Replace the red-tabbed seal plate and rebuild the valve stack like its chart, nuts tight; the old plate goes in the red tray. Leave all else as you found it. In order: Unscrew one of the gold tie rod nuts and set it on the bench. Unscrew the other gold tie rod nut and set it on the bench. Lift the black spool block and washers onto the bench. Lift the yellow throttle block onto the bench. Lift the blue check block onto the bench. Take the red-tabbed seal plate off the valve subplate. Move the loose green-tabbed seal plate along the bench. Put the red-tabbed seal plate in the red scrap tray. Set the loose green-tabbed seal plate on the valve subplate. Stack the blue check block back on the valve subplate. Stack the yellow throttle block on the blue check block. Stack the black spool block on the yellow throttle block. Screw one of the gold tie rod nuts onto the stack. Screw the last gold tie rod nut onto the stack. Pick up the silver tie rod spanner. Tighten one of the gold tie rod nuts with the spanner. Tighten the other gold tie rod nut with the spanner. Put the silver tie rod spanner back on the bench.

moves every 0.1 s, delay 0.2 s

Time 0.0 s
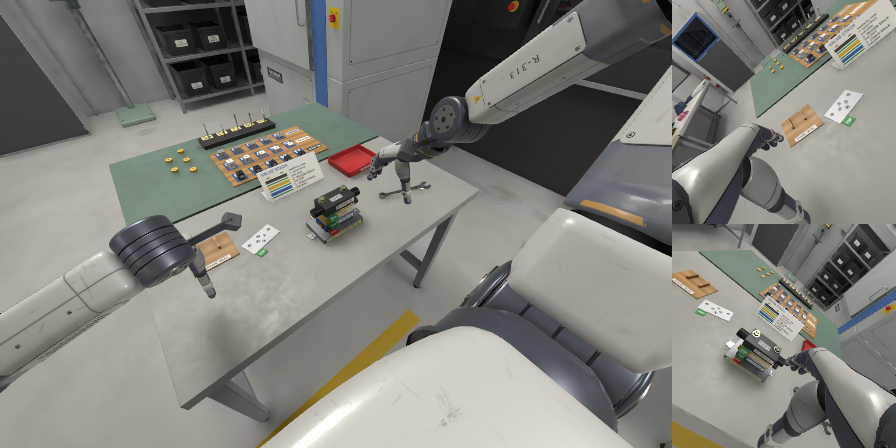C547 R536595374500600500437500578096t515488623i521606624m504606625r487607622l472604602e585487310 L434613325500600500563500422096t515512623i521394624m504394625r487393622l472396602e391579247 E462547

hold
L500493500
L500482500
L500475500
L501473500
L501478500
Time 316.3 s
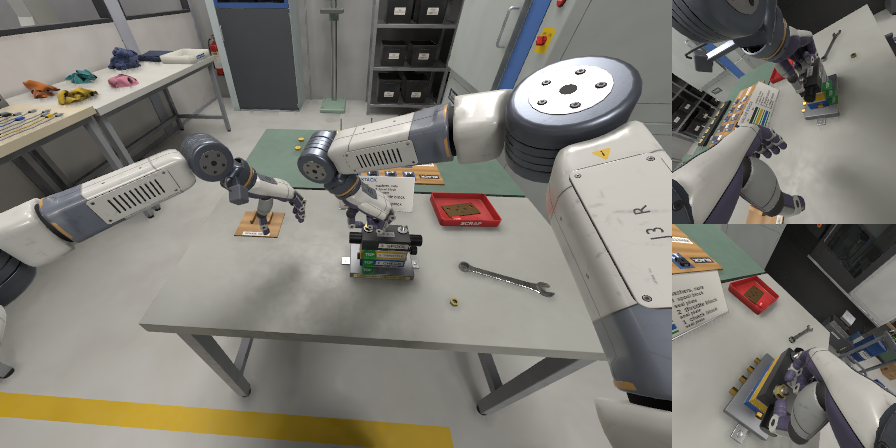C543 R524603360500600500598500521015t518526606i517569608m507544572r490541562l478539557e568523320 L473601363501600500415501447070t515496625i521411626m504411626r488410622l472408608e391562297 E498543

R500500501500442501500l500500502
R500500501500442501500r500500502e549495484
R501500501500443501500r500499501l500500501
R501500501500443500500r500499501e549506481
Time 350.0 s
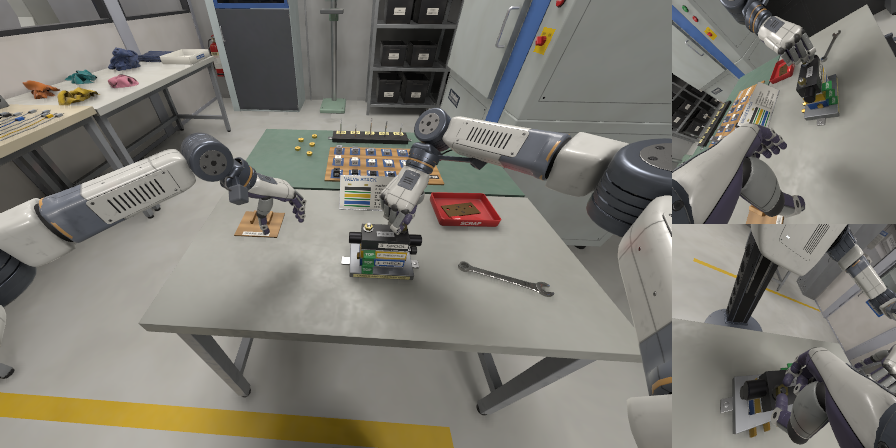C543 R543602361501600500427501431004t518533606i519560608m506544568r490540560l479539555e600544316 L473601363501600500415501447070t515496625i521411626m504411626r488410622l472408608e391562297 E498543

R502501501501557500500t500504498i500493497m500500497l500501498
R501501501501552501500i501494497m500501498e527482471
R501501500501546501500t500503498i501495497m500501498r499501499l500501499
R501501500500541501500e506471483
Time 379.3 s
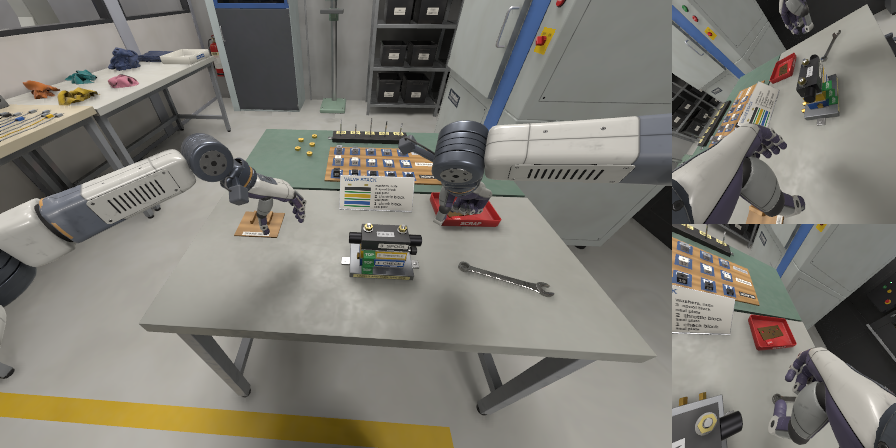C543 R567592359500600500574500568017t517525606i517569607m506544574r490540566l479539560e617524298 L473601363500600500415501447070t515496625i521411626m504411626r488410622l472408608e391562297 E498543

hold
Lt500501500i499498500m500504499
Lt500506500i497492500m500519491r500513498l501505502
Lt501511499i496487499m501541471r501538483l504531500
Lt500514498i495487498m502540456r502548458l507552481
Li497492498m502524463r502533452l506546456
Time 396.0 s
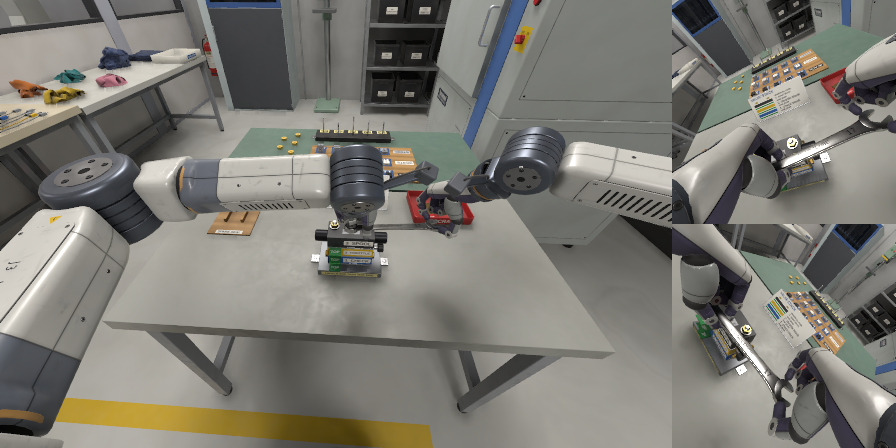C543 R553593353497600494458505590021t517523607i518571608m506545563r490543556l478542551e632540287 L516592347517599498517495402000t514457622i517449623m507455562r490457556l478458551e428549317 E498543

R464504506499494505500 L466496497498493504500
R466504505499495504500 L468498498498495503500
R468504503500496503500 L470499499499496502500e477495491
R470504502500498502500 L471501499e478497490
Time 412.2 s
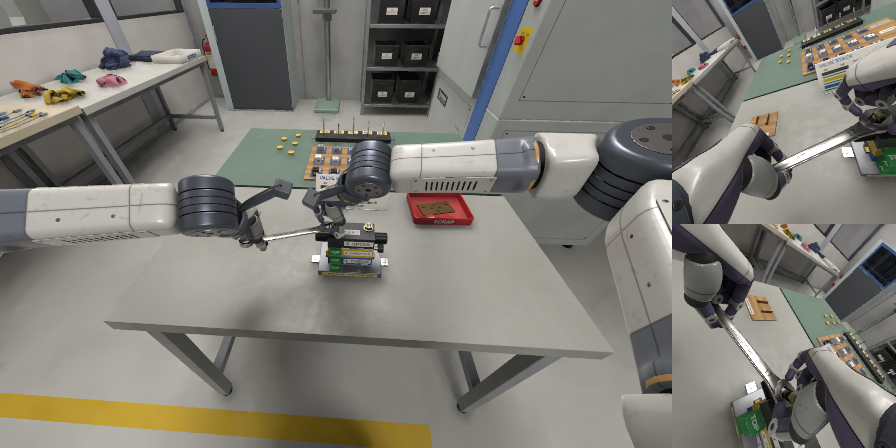C543 R500601359499600497438502578021t517522607i517571608m506545563r490543556l478542551e595539318 L466601345518598505540497408000t512459622i518453622m507455562r489456556l478458551e388543293 E498543

R504500501500486500500 L514500484500486499500
R504500502500488500500 L513500487500488499500
R503500502500492501500 L510499492500492500500
R502500502500498501500 L504499499500497500500
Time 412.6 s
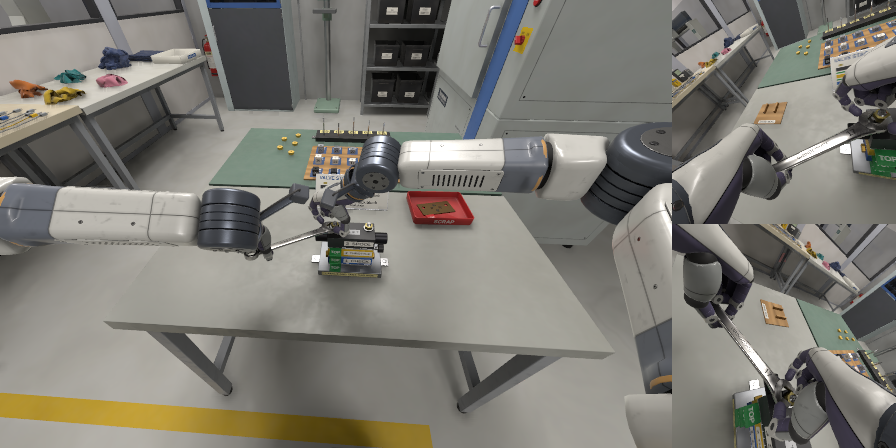C543 R501601359500600497425502566021t517522607i517571608m506545563r490543556l478542551e596540317 L470601339517598509555498417000t512459622i518453622m507455562r489456556l478458551e393543298 E498543

R502500503500503500500 L500499506500502499500
L499500506500503499500
hold
hold
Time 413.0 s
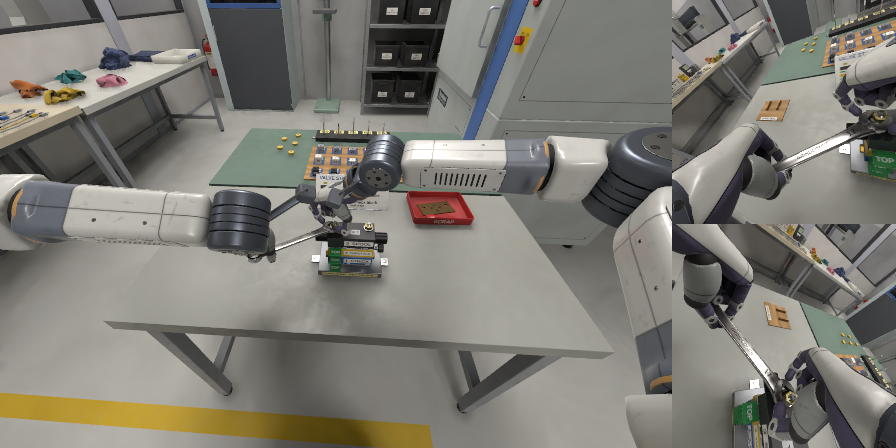C543 R502601360500600497423502564021t517522607i517571608m506545563r490543556l478542551e597541317 L471601339517598509558498418000t511459622i518453622m507455562r489456556l478458551e397543301 E498543

hold
R501501502500501500500 L500499503500501499500
R502501503500502500500 L501500505
R502502503500500500500 L502501503
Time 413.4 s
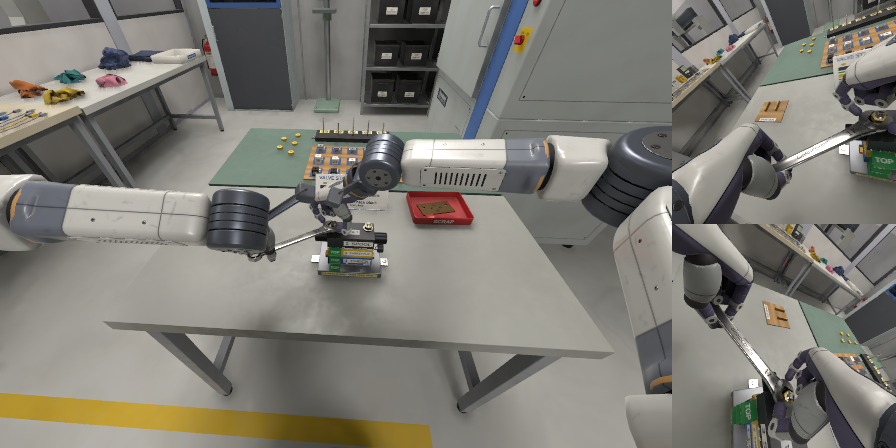C543 R502601360500600497424502565021t517522607i517571608m506545563r490543556l478542551e597540317 L471601339516598509557498418000t511459622i518453622m507455562r489456556l478458551e396543300 E498543

R502502503500498500500 L504501500501498500500
R502501503 L503500500
R502501503500500500500 L502500502500500499500
R501501503500501500500 L501500503
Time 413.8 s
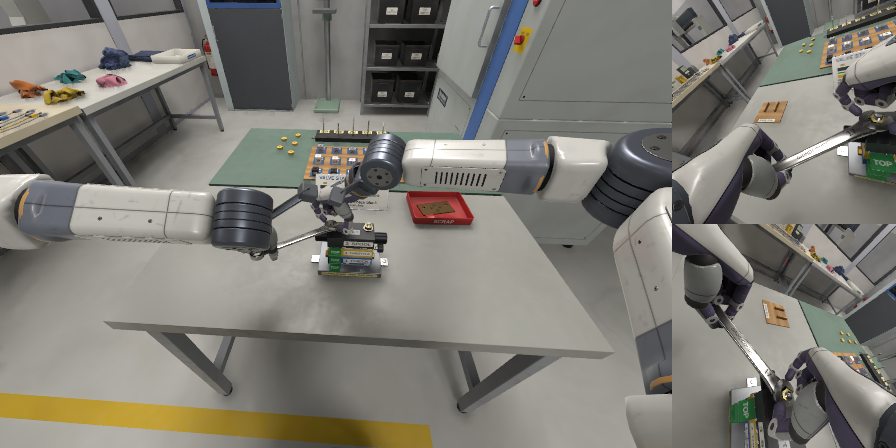C543 R502601361500600497423502564021t517522607i517571608m506545563r490543556l478542551e598541317 L472601340516598509558498418000t511459622i518453622m507455562r489456556l478458551e397543302 E498543

hold
hold
R500501501
R500501501500501500500 L500500501
R500501502500503500500 L498500504501503500500
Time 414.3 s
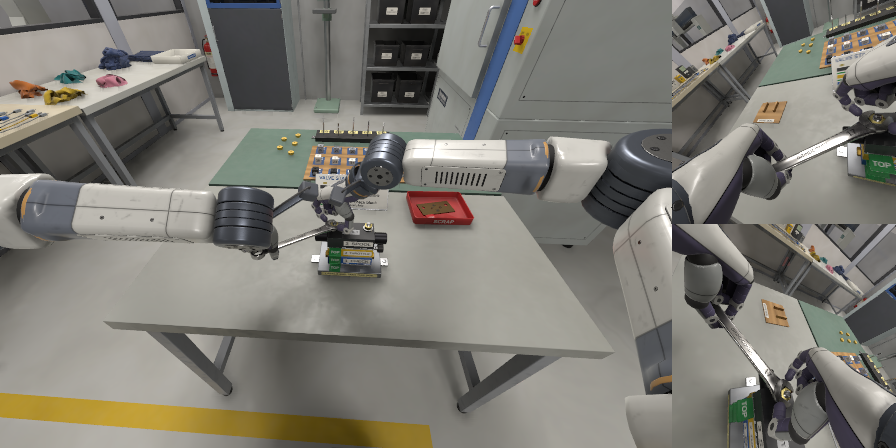C543 R503602361500600497424502565021t517522607i517571608m506545563r490543556l478542551e597541317 L472601340517598508557497418000t511459622i518453622m507455562r489456556l478458551e397543302 E498543

R500501502500507500500 L496500508501507500500
R499501501500512500500 L492499514500511499500i508530477
R499501501500515500500e495491501 L490499519500514499500e483499485
R499501502500516500500 L490500522500517499500t512464480
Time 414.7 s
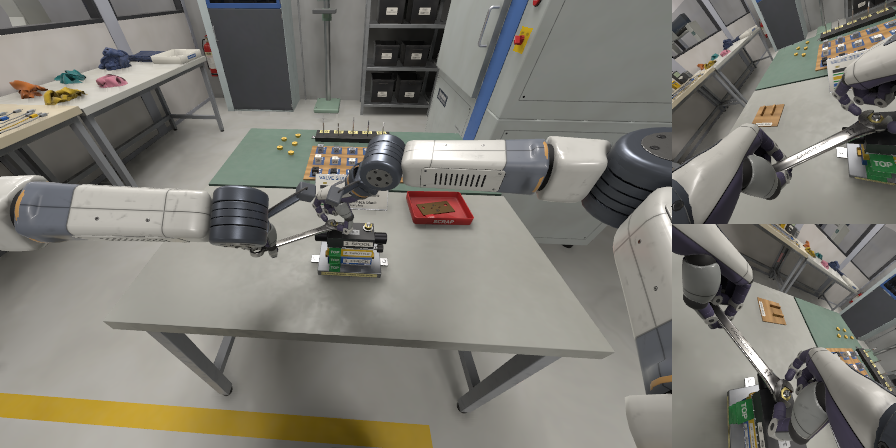C543 R503602362499600497428502570021t517522607i517571608m506545563r490543556l478542551e597541317 L471601343517598508551498414000t511459622i518453622m507455562r489456556l478458551e395543300 E498543

R499501502500517500500 L491500522500517499500i507530478
R500501502500517500500 L493500523500517499500
R500500502500517500500 L494500524500517499500
R500500502500517500500t501517494 L495500524500517499500
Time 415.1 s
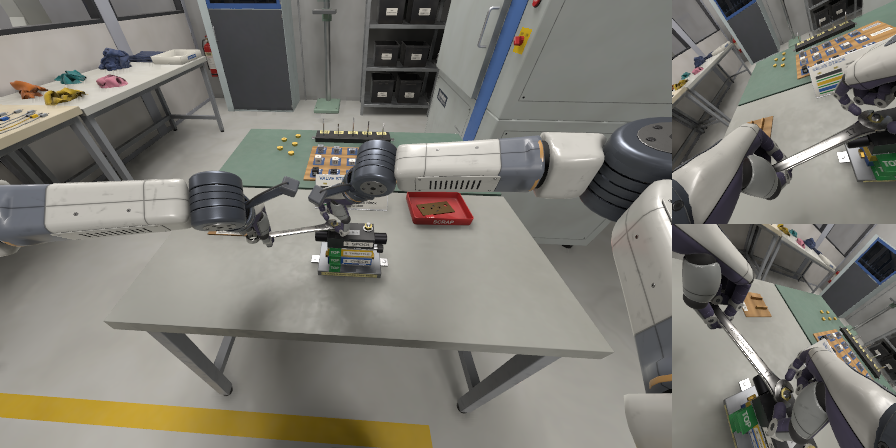C543 R503602362498600497449501586021t517522607i517571608m506545563r490543556l478542551e594538318 L467601352518598503526498404000t512460623i518453621m507455562r489457556l478459551e388545294 E498543

R500501502500517500500 L497500523500516499500
R500501502500517499500e486495504 L498500524500516499500t511463479
R500501502500517499500 L499500525500517499500e503500503
R500501502500517500500 L501500525500517499500e505499505
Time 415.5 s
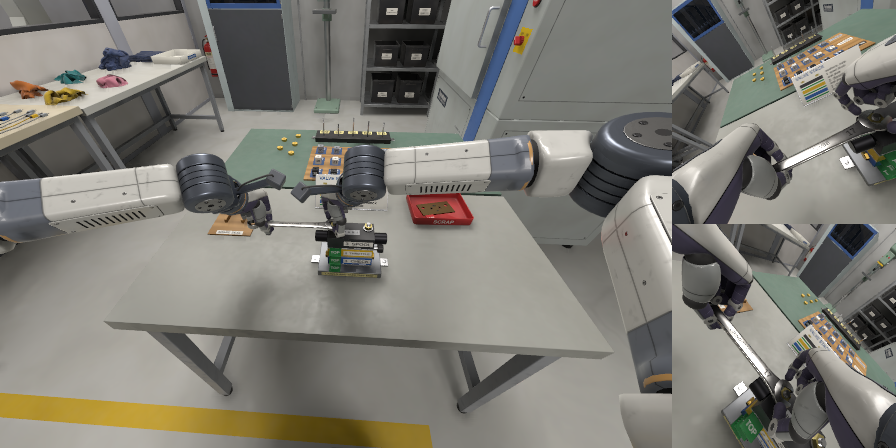C543 R502602362498600498472501596021t517522607i517571608m506545563r490543556l478542551e590537319 L465601361518598498502498400000t512460623i518453621m507455562r489457556l478459551e387546293 E498543

R500501502500517500500 L502500525500516499500
R500501502499517500500 L504500524500516499500
R500501502499517500500 L505500524500517499500
R500501501500516500500 L507500524500517499500
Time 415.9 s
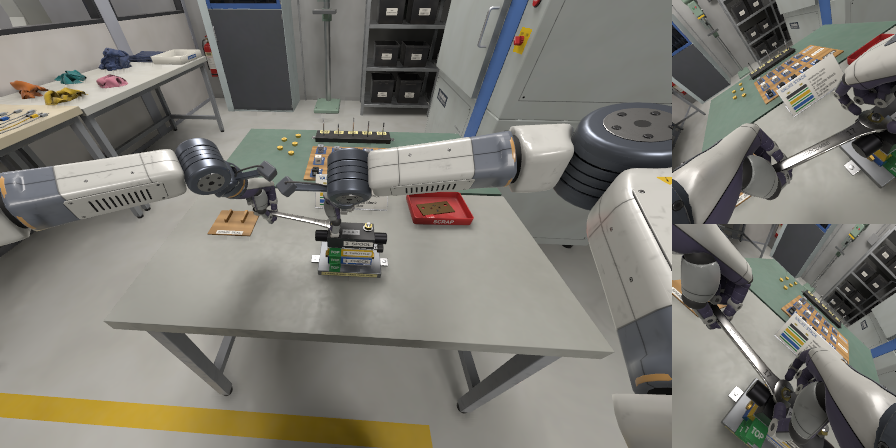C543 R502602363497600498497502600021t516522607i517570608m506545563r490543556l478542551e584536321 L466601371517598494478498402000t512460623i518454621m507455562r489457556l478459551e389546296 E498543

R500501501500516500500 L508501525499517499500
R500501502500517500500e484497503 L510501524499517499500t511463479
R501501502500517500500 L511500523499517499500
R501501501500517500500t501516494i502485493 L513500522499517500500
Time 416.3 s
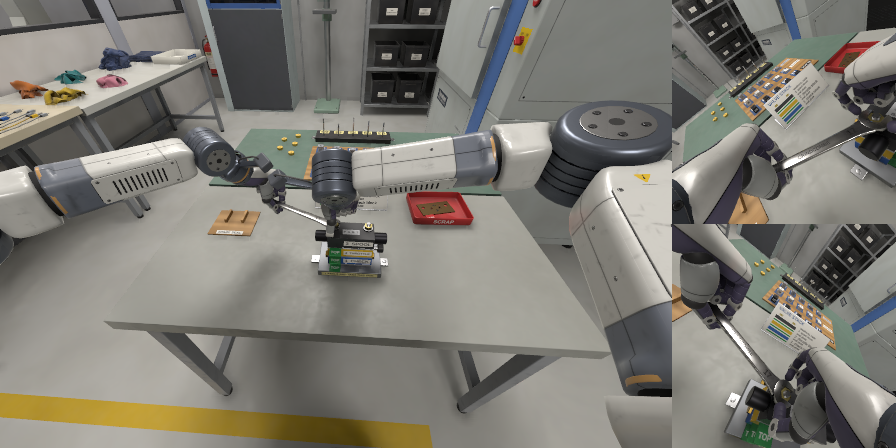C543 R502602363497600499518501598021t516522608i517571608m506545563r490543556l478542551e580536322 L469601379515598491457498410000t512460623i518454621m507455562r489457556l478459551e394548300 E498543

R501501501499517500500 L514501522499517500500
R501501501499517500500 L516501521499517499500
R501501501499517500500 L516500520499517499500
R501501501500516500500e485500502 L518500519499517500500i507529479
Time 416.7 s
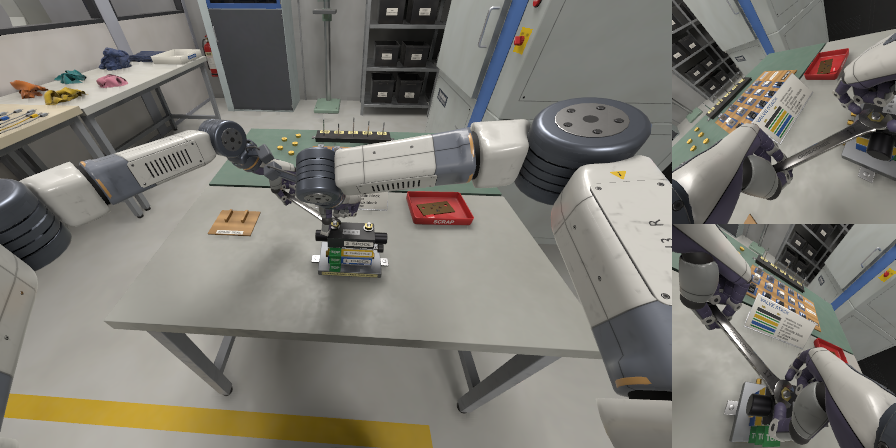C543 R503602363496600500545502589021t516522608i517571608m506545563r490543556l478542551e573536323 L474601388512598487434498425000t512460623i518454621m507455562r489456556l478459551e406554309 E498543

R501501501500516500500 L519500518499516500500
R501501501500514500500 L517501515499514499500
R501501501499511500500 L514501511499511499500i507528479
L510501507499506500500t510461478
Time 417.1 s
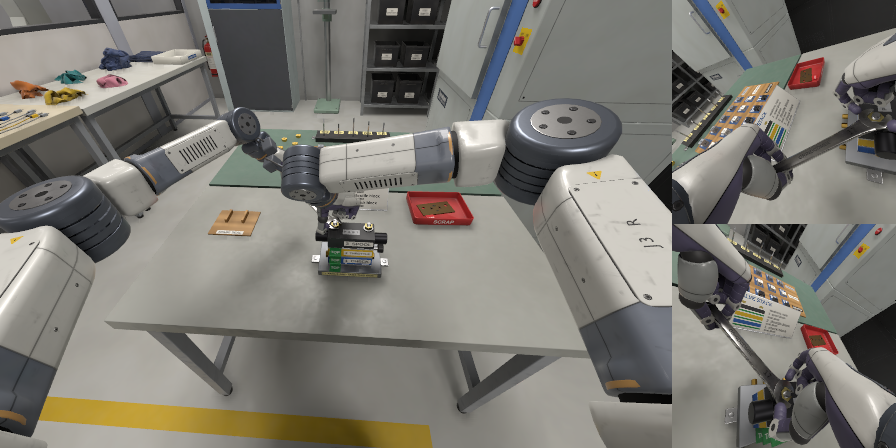C543 R503602364497600501562501579021t516522608i517571608m506545563r490543556l478542551e568536324 L480601393509598485420498439000t513461623i518454621m507455562r490456556l478459551e417556314 E498543

hold
hold
hold
R501501500500498500500 L501500501499498500500
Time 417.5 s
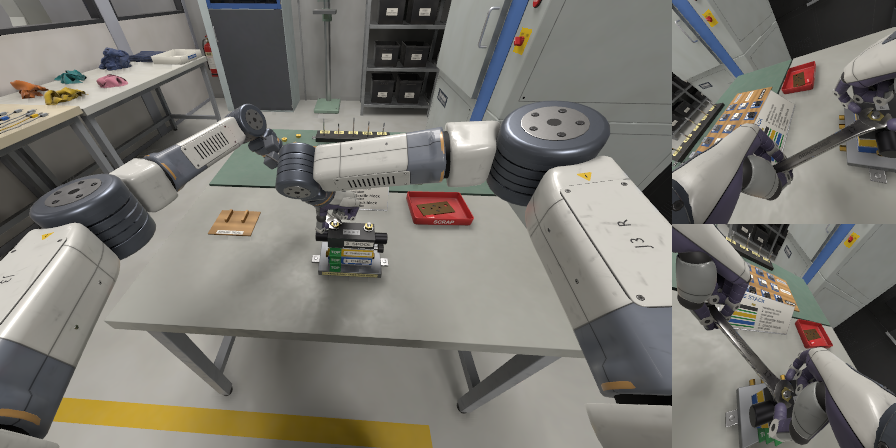C543 R503602364497600501567501574021t515522608i517571608m506545563r490543556l478542551e566537324 L482601395508599485416498445000t513461623i518455621m507455563r490456556l478459551e425557317 E498543

R500501500500495500500 L498500498499495500500
R500501500499493500500 L495500496499493500500e484494496
R501501500499492500500 L493500495498493500500
R501501500500494500500t502517493 L494499495498494499500
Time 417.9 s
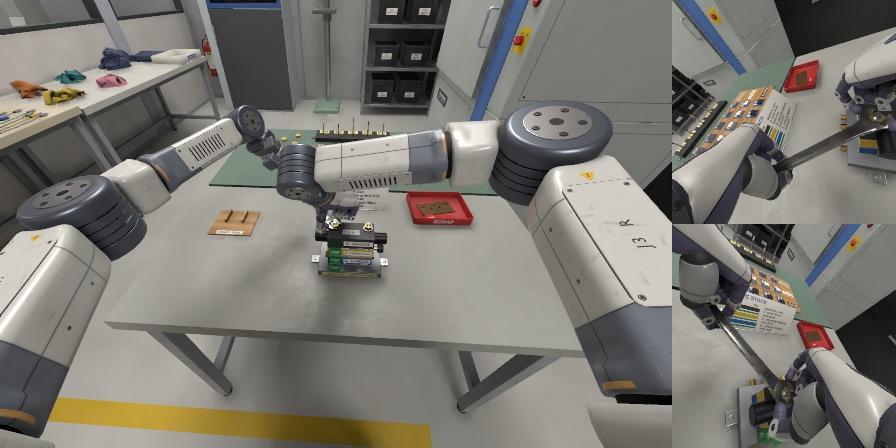C543 R503602363497600501563502578021t516522608i517570608m506545563r490543556l478542551e567536324 L481601394509599486420499440000t512460623i518454621m507455563r489456556l478458551e420556315 E498543

R501501500500496500500 L496499497
R501500500500499500500 L499499499
R501500500500502500500 L502499501499501500500
L502499502
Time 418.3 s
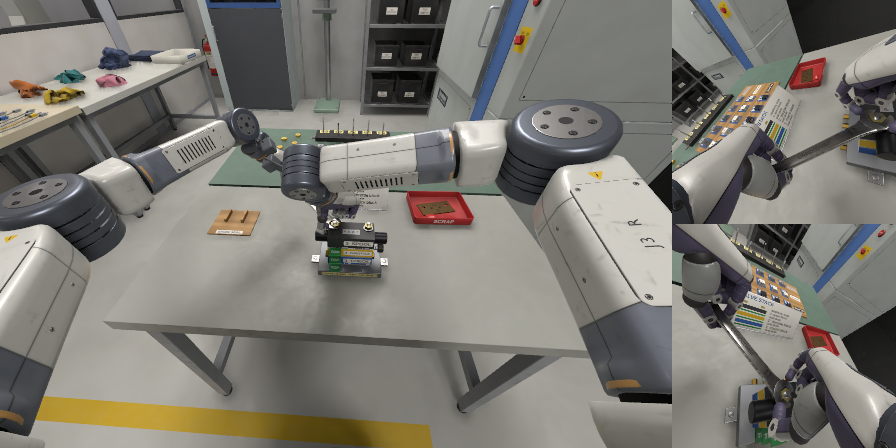C543 R503602363497600500558502582021t517522607i517570608m506545563r490543556l478542551e569536324 L479601392510598486423499437000t512460623i518454621m507455563r489456556l478458551e417555314 E498543

R500501501 L500499502499501500500
R499500502500501500500e497497500 L498499502
R498500502 L498498502
R497499503 L496498502
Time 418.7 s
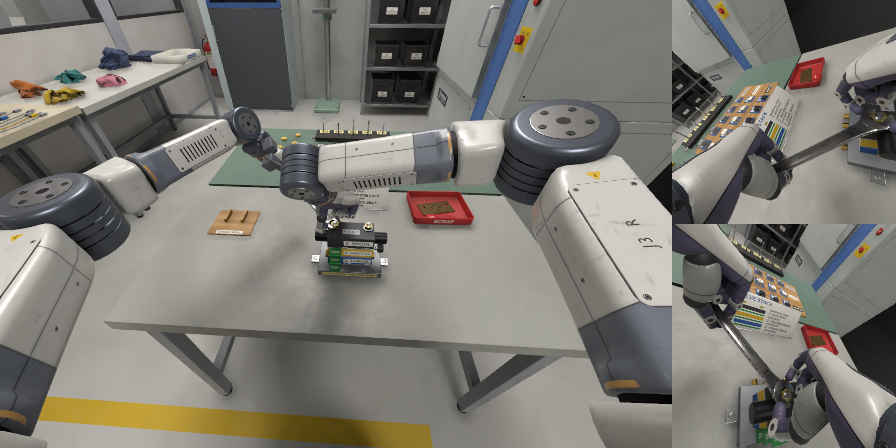C543 R502602364497600500560502580021t517522607i517570608m506545563r490543556l478542551e568536324 L479601393509599486422498438000t512460623i518454621m507455563r489456556l478458551e418555314 E498543

R496499503500499500500 L495498502
R495499504 L494498503
R495499504500500500500 L495497504
R496498504 L495497504
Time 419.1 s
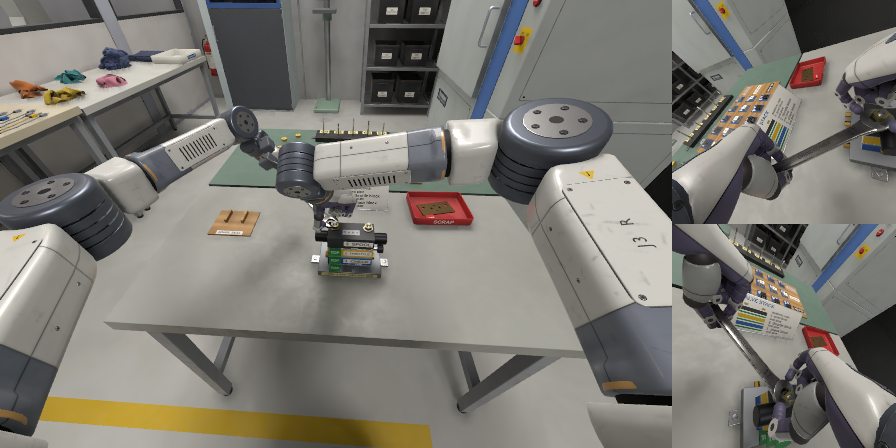C543 R500601365497600501559501581021t517522607i517570608m506545563r490543556l478542551e566536324 L477601394509599486422498438000t512460623i518454621m507455563r489456556l478458551e418555314 E498543

R496497503 L496496503
R498494501 L497492501
R500489500 L500488499
R505486499 L504485498
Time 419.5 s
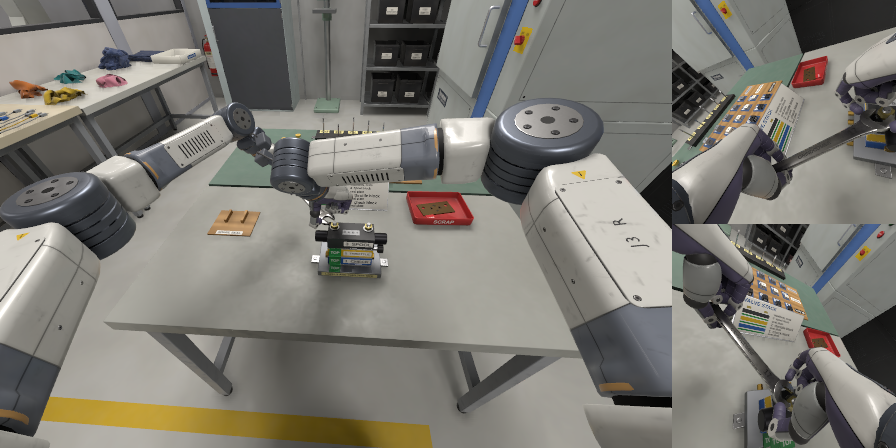C543 R498600366497600500559502580021t517522607i517571608m506545563r490543556l478542551e564535324 L475599396509599486422498438000t512460623i518454621m507455563r489456556l478458551e419555315 E498543

R510486497499500500500 L508485496498499499500
R518488495499499499500 L515488493t512462478
R524491493499498499500 L522492491498498498500
R530494491499498499500e530491493 L528495489498497498500
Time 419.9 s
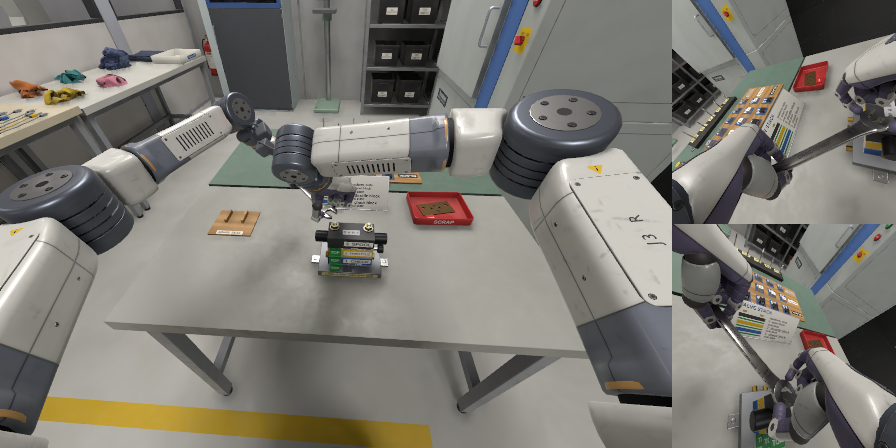C543 R502594365497600500559502581021t517522607i517571608m506545563r490543556l478542551e568533323 L479594394510598485422498437000t512460623i518454621m507455563r489456556l478458551e420552315 E498543

R534496490499498498500e533493492 L531497488497497498500
R536497490498497498500e534494491 L532499487497497498500
R537498490498497498500 L533499487498497498500
R536498489498497498500 L533500486498497498500e507495502
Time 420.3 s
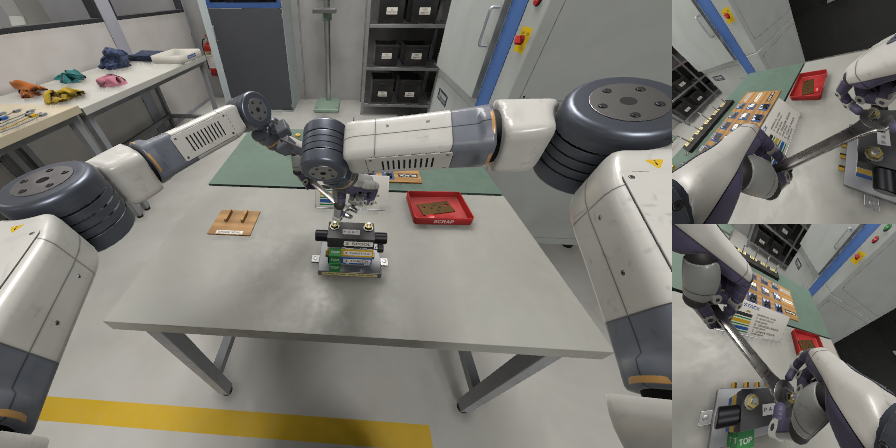C543 R516592362499600498556502583021t517522607i517571608m506545563r490543556l478542551e581530320 L491593390513598484425499434000t512460623i518454621m507455563r489456556l478458551e421551315 E498543

R536498489498497498500 L533500486497497497500
R536498490499498498500 L533500486497497497500
R537498490499498498500e534497483 L533499487498497498500
R536498490498497498500e532497482 L533499487498497498500
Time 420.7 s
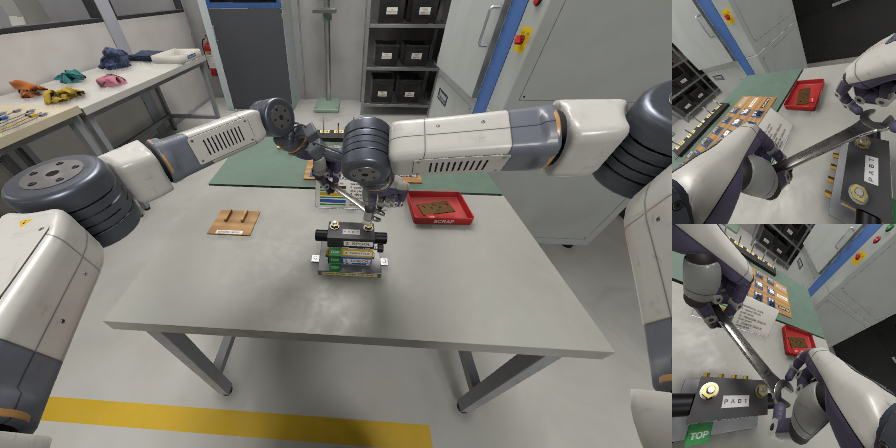C543 R530591358502600496552502585021t517522607i517571608m506545563r490543556l478542551e595529314 L505593385516597482427500431000t512460623i518454621m507455563r489456556l478458551e425550316 E498543

R536497489498497498500 L533499486498497498500
R536498489499498498500 L533500486497496498500
R536498490499498498500 L533500487497496498500
R536498490499497498500 L533500487498497497500e516496503
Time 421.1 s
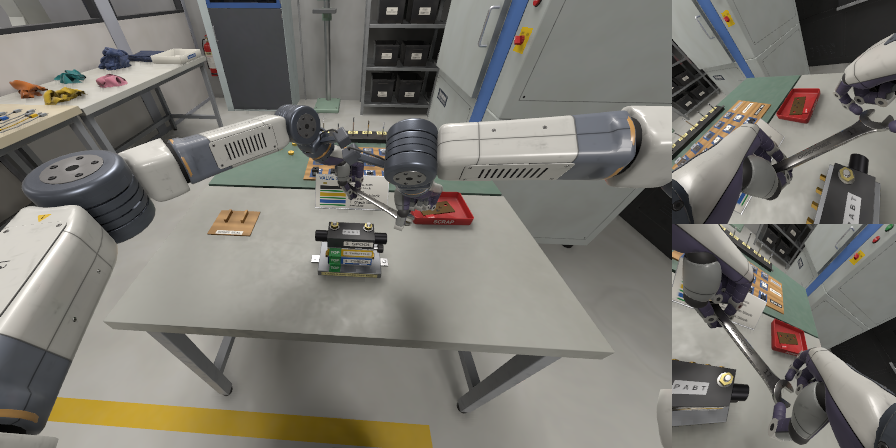C543 R546590353505600495549502587021t517522607i517571608m506545563r490543556l478542551e609529307 L519593380519596482430500428000t512460623i518454621m507455563r489456556l478458551e430548318 E498543

R536498489498497498500 L533500486498497497500e516493502
R536498489498497498500 L533500486498497498500
R535497490499498498500 L532500486498497498500
R536498490499498498500e525506471 L533500486498497497500i507528480
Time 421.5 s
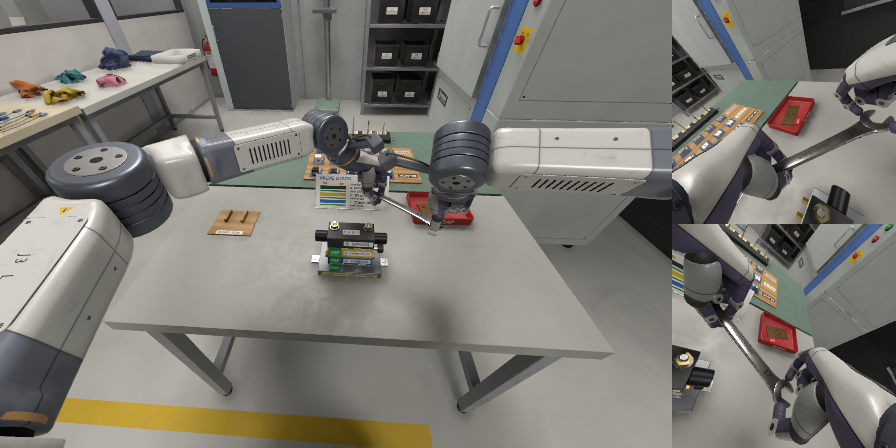C543 R559589350507599493545503589021t517522607i517571608m506545563r490543556l478542551e619530299 L531593375522596481433501426000t512460623i518454621m507455563r489456556l478458551e435547319 E498543

R536498490499497498500e525507469 L533500486497496497500
R535497490499497498500e523509469 L533500486498496498500
R535498490499497498500 L533500486498497498500i507528479
R535499491499497498500 L532502486498497497500
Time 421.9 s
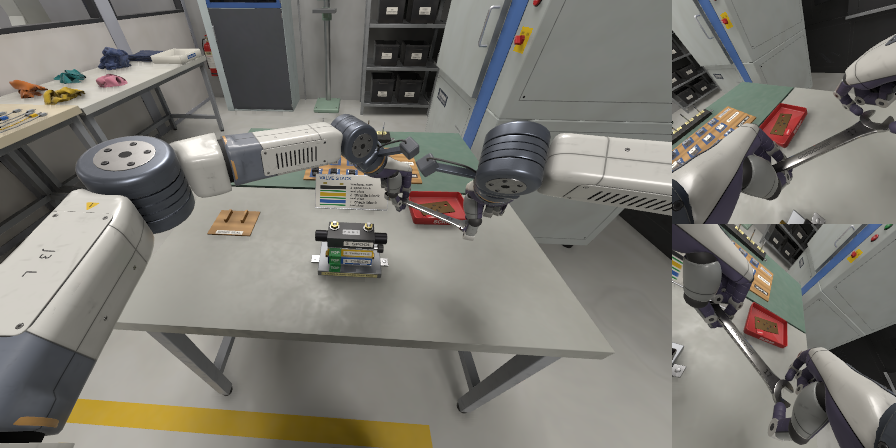C543 R574588346510599492541503591021t517522607i517571608m506545563r490543556l478542551e630534287 L545593370526595480436501423000t512460623i518454621m507455562r489456556l478458551e444545319 E498543

R534501492498497497500 L531506486497495497500e522511501
R532506493498495496500 L528512486496494496500e517520501
R530512495497494496500 L525519487496493495500e515524501
R527518498497492495500 L522526487496491494500
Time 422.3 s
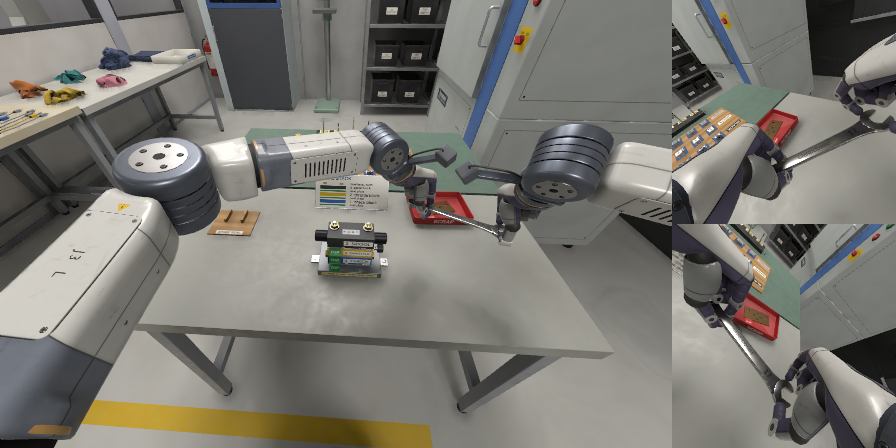C543 R590588342515598490535504593021t517522607i517571608m506545563r490543556l478542551e640541271 L560595364531593480442502419000t512460623i518454621m507455563r489456556l478458551e455548320 E498543

R526523500496491494500 L520531487495490494500
R524525500496490493500 L519534487495490493500e509537498
R522526500496490494500 L519535487495490493500e510545496
R519527501497492495500 L516535488496491494500i507528480e509540494
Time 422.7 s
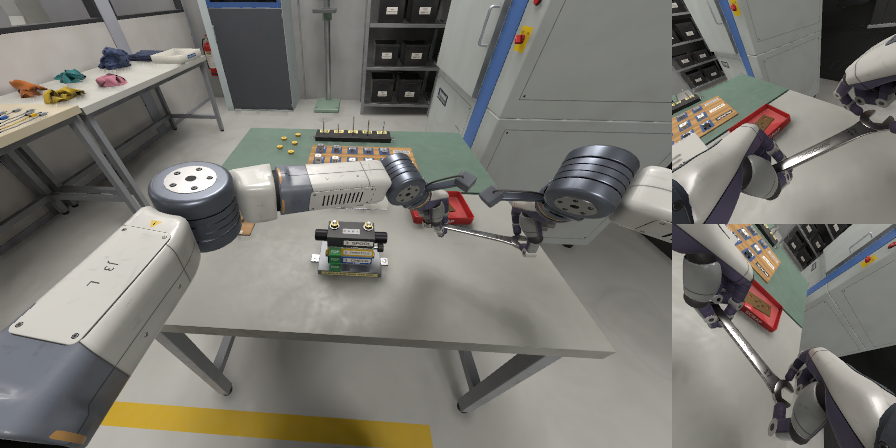C543 R600595341523596487525507597021t517522607i517571608m506545563r490543556l478542551e642545265 L569605359539590479451501413000t512460623i518454621m507455563r489456556l478458551e459554319 E498543

R516527500498494495500 L513532490497493495500e509530494
R510523500499496497500 L509527494498495496500e507526494
R505519500500497498500 L505522497e505523494
R502515500 L502515498e503518495
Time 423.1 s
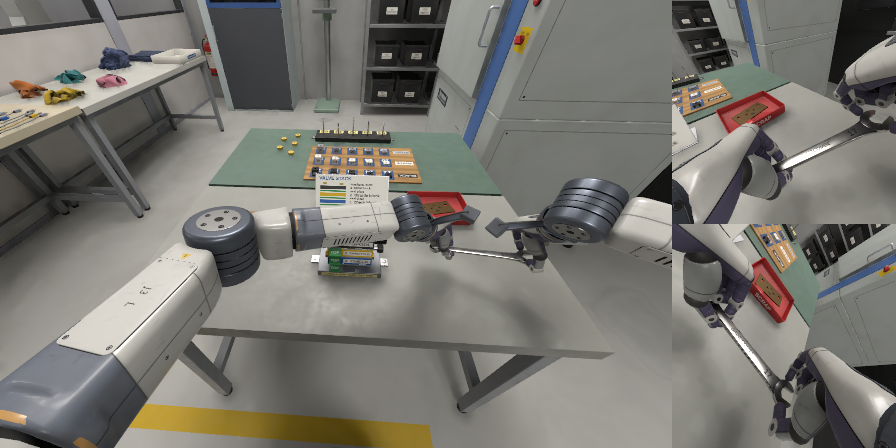C543 R608608341532594486514510599021t517522607i517571608m506545563r490543556l478542551e644550261 L576621355549585480462500407000t512460623i518454621m507455562r489456556l478458551e463573317 E498543

R500510500 L500509499
R500504500 L500504499
L500501500499499499500
R500500500
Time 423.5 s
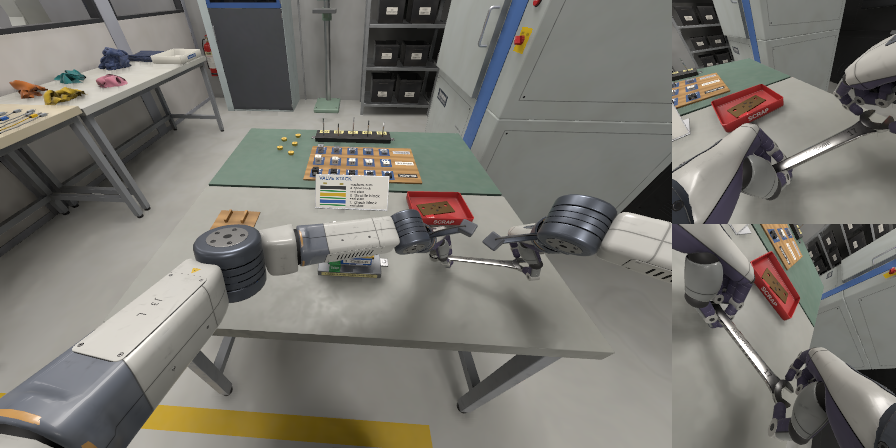C543 R609613341533593487513509599021t517522607i517571608m506545563r490543556l478542551e644550261 L576626354549585481463500407000t512460623i518454621m507455562r489456556l478458551e464578315 E498543

L499499500
R500501500 L499500500
R500505501 L499504500
R500509501499499500500 L499508499499499500500
R500510500 L499510499
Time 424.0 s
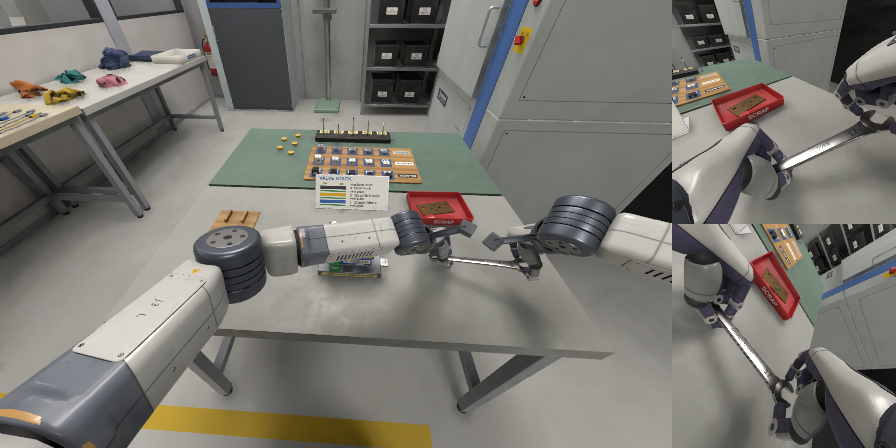C543 R609613341533594487513509599021t517522607i517571608m506545563r490543556l478542551e644550261 L576626354550584481464500407000t512460623i518454621m507455562r489456556l478458551e464579315 E498543

R500509500 L500509500
R500507500 L500506500
R500505500 L500506500t510470485i505522486
Lt503489496i502508496
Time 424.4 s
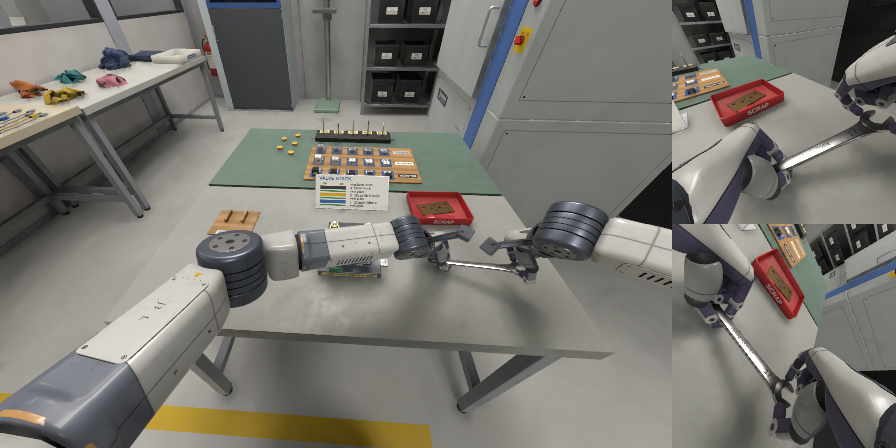C543 R609617342533593486512510599021t517522607i517571608m506545563r490543556l478542551e644551263 L576629354550585481464500407000t512460623i518454621m507455562r489456556l478458551e465580315 E498543

Lt500501500i500499500
Lt499503500i499498500
Lt499505500i498497500
Lt500516501i497483502m500501505r500503503l500501504
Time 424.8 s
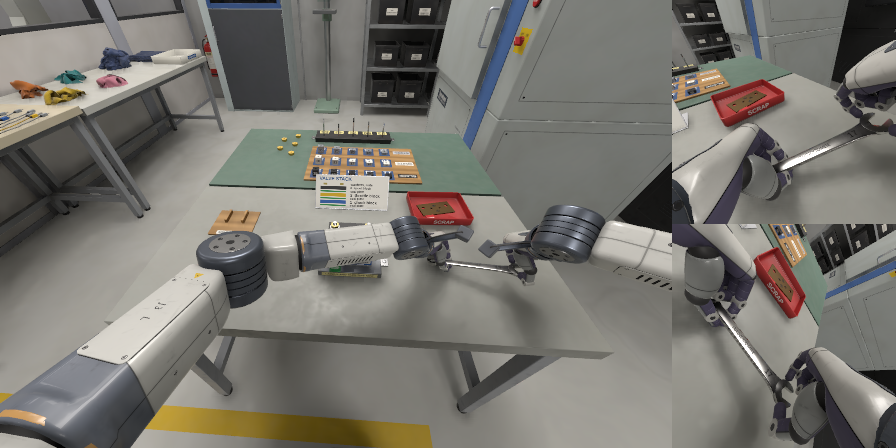C543 R609617341533593486512510599021t517522607i517571608m506545563r490543556l478542551e644551263 L576629355550585481464500407000t513461623i519452622m507455563r489456556l478458551e465580315 E498543

L500506499t502519502i497480503m500501504r501504505l500501503
Rt500517493i503484492 Lt502521502i497483502m500501508r500501504l501502506
Lt500518502i499492501m500500505r500500503l501500503
Lt499513501i499493501r500500502l500500503
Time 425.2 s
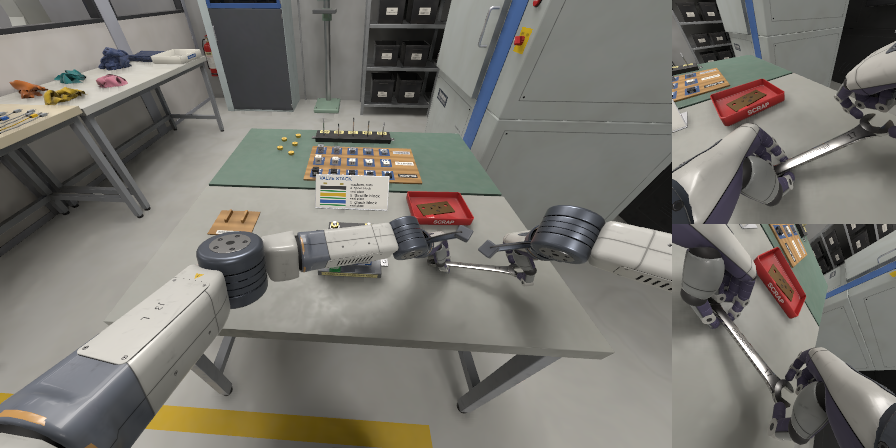C543 R609618341533593486512510599021t517522607i517571608m506545563r490543556l478542551e644551262 L576630354550584480464499407010t516471623i516436624m507456566r490460560l478460554e465581314 E498543

Li499493502m500500502r500500502l500500502
Lt498501500i499495501m500500504r500501505l501501503
R500501501500500501500 Lt498487499i500504500m500500502r500500503l501501501
R501503500501500502500 Lt500475496i502514496m500500498r500500499l501500498
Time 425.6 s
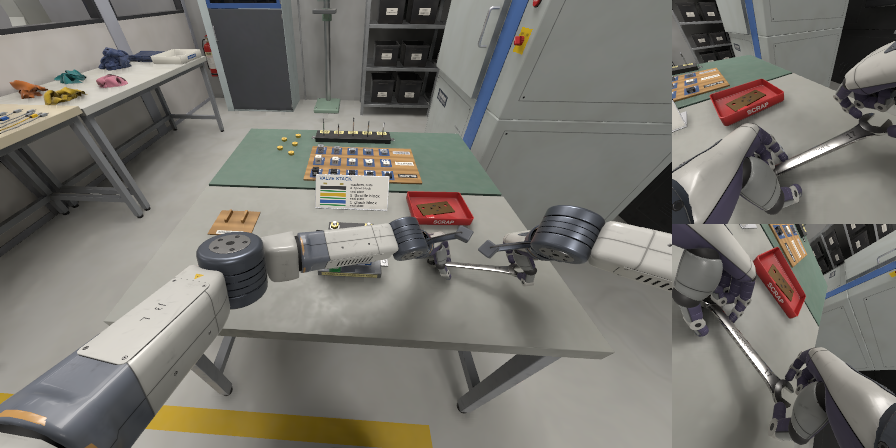C543 R609617341533593486512510599021t517522607i517571608m506545563r490543556l478542551e644551263 L576630354550584480464500407024t517484624i516433624m507456571r490459562l478460557e465581314 E498543

R503506500501500503500 L500504501t502465491i504525491
R504510499502500505500 L500501500t501472491i503522491m500500497r500500497
R504512499503500507500 L500496500t497514503i497484504m499500502r500500502l500500502
R504513498503500508500 L500491500t497521505m500501503r500501503l500501502
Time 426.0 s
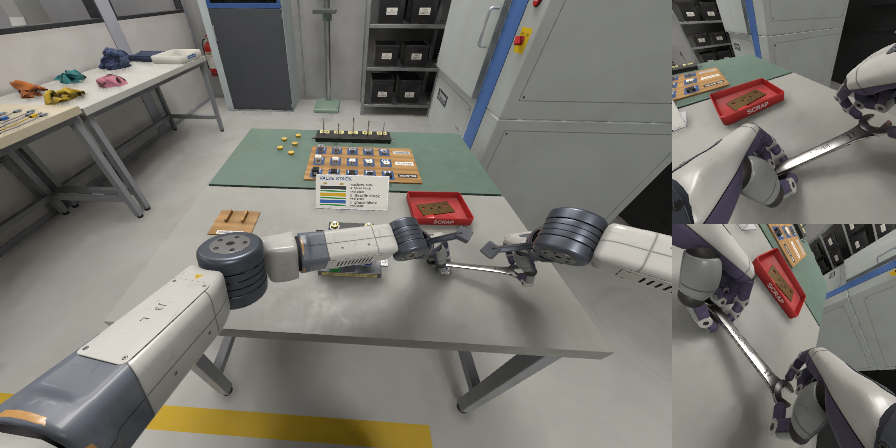C543 R609619341531594487512509599021t517522607i517571608m506545563r490543556l478542551e644551261 L576630354550584480464499407000t518464621i518446621m507456571r490459563l479461557e465581314 E498543

R504514498504500509500 L500488500t497523504i497478505r500501504l500500502
R504515498504500509500 L500486500t499512502i499491502m500500502r500500502l500500501
R503515498504500508500 L500484500t501500500i500499500l500500501
R502513499503500508500 L500483500t501495500e499488504
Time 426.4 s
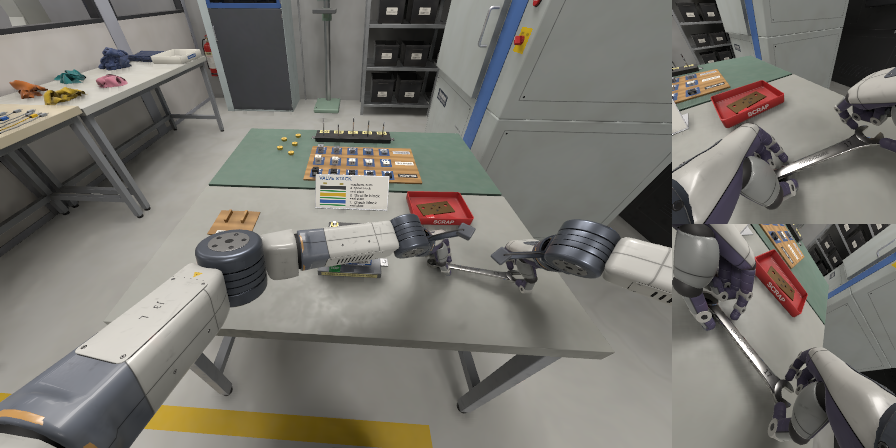C543 R610625341518598492511506599021t517522607i517571608m506545563r490543556l478542551e646555253 L576627354550584480464499407022t514480625i515428626m507457573r490460566l479461559e464579315 E498543

R502512499502500507500 L499484500t501494499
R502509500502500505500 L500486500i500502500
R501507500502500504500 L500487500
R501505499503501505500 L500490500i500501500
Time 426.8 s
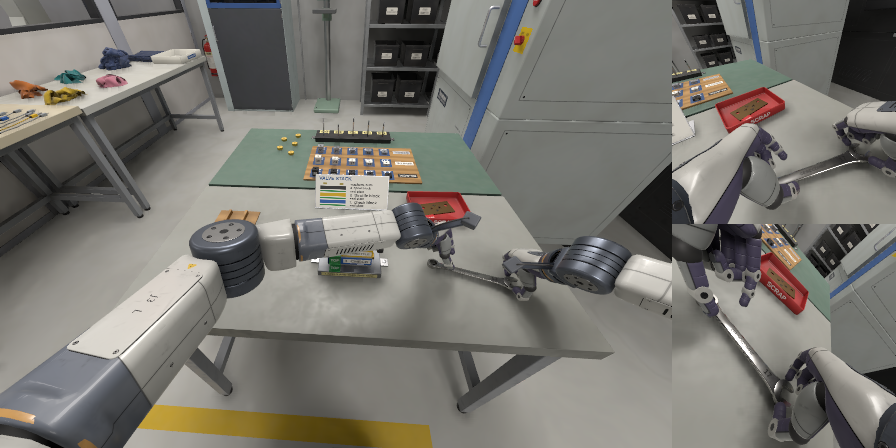C543 R611630341508600496510504599021t517522607i517571608m506545563r490543556l478542551e646556251 L576621354550584480465499407020t515478625i515429625m506457574r490460566l478461559e463575316 E498543

R501503499503501506500t499513496i502487495 L499492499500500501500
R501501499502501504500t500505499i501495499 L494489494501500502500
Rt500499500i500501500 L487483489502499504500
Rt500496500i500503500 L480478485502499506500
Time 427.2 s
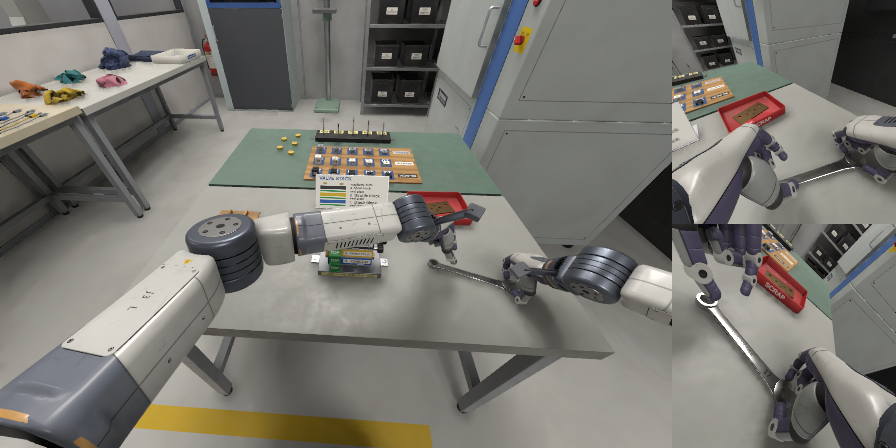C543 R611633340500600500511500599021t516522607i517571608m506545563r490543556l478542551e646556247 L576616354549585480464499407017t515476624i515430625m506457574r490460566l478461560e462572317 E498543

Rt500499500i500501500 L477474481503499507500e480477506
Rt500496500i499506500m500499502r500499502l500499501 L474471478503499509500e482470506
R499499500t499495501i499507501m500499505r500498503l500499504 L472469477503499510500
R499495500m500500506r500498507l500499503 L472468477503499509500
